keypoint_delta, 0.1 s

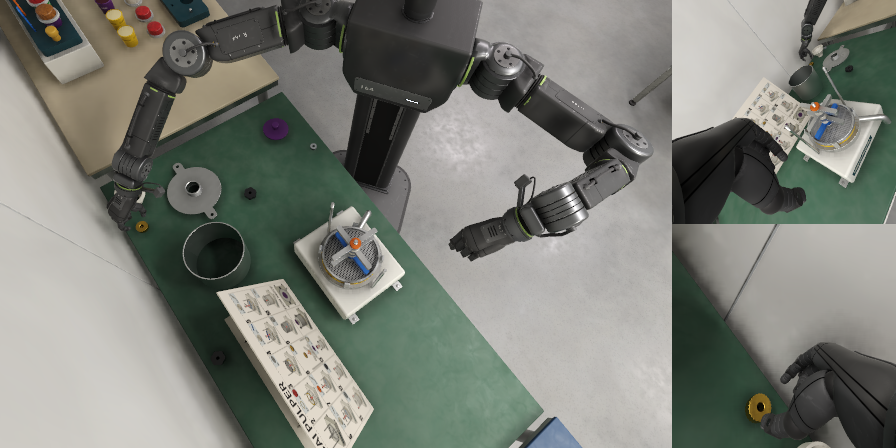R -486 1023 387, 0 100 0, -62 0 -78, 25, tips 13 13 104, 13 65 105, 5 37 62, -8 34 55, -18 32 50. L 326 742 248, 0 100 0, 97 0 23, 22, tips 12 -15 104, 12 -63 105, 5 -36 62, -8 -34 55, -18 -33 50. Base. Camera 1844, 7 93 36, 100 -7 0

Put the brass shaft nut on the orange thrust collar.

R500503500502499504497499497t500499500i500499500m500500500r500500499l500500500 L500500500504500501495500499t500500500i500500500m500500500r500500500l500500500
